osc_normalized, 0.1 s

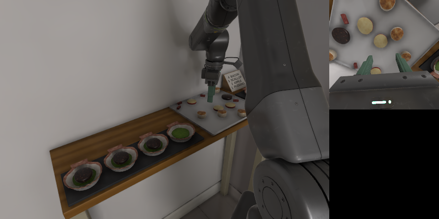R 419 -444 68, 2 1 -100, -31 95 1, 60. Base. Camera 104 265 443, 54 -68 -49, -80 -60 -6

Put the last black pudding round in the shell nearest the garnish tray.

[-0.019, -0.142, -0.003, -0.001, 0.004, 0.081, -0.10, 0.000, 0.000, 0.000]
